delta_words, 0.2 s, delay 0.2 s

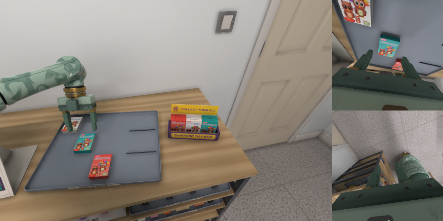R 460 410 146, 0 100 1, 8 0 -100, 39. L -312 431 397, 2 91 -42, 100 1 7, 78. Base. Head 22 41. Camera 507, 0 66 75, 100 0 0

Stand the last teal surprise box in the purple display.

R right 0 L left 5 down 1 away 1 tipright 1 B500500500
